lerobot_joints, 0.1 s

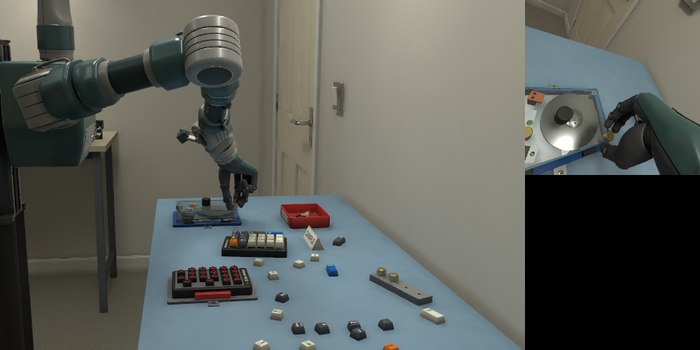R joints 109 26 -125 122 -130 37 -110, 439 65 903, 1 0 -100, 66 75 0, 21, tips 15 29 124, 24 65 125, 7 65 125, -10 40 66, -21 39 59. Torso joints 670. Base. Camera 297 -1285 1246, 15 97 -20, 99 -15 1
{"j1.pos": 109.0, "j2.pos": 25.7, "j3.pos": -124.6, "j4.pos": 121.9, "j5.pos": -130.0, "j6.pos": 37.5, "j7.pos": -109.5, "grip.pos": 21, "thumb_x.pos": 14.8, "thumb_y.pos": 29.1, "thumb_z.pos": 124.2, "index_x.pos": 23.7, "index_y.pos": 64.6, "index_z.pos": 125.3, "middle_x.pos": 6.6, "middle_y.pos": 64.7, "middle_z.pos": 125.0, "ring_x.pos": -9.8, "ring_y.pos": 40.5, "ring_z.pos": 65.6, "little_x.pos": -21.1, "little_y.pos": 39.3, "little_z.pos": 59.5, "t1.pos": 670.4, "forward.pos": 0.0, "left.pos": 0.0, "turn_left.pos": 0.0}

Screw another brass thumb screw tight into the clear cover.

{"j1.pos": 108.8, "j2.pos": 25.7, "j3.pos": -124.4, "j4.pos": 122.0, "j5.pos": -130.2, "j6.pos": 37.9, "j7.pos": -109.0, "grip.pos": 19, "thumb_x.pos": 14.8, "thumb_y.pos": 31.1, "thumb_z.pos": 124.2, "index_x.pos": 23.7, "index_y.pos": 61.7, "index_z.pos": 125.3, "middle_x.pos": 6.6, "middle_y.pos": 62.7, "middle_z.pos": 125.0, "ring_x.pos": -9.8, "ring_y.pos": 40.5, "ring_z.pos": 65.0, "little_x.pos": -20.9, "little_y.pos": 39.2, "little_z.pos": 59.5, "t1.pos": 670.4, "forward.pos": 0.1, "left.pos": 0.0, "turn_left.pos": 0.0}
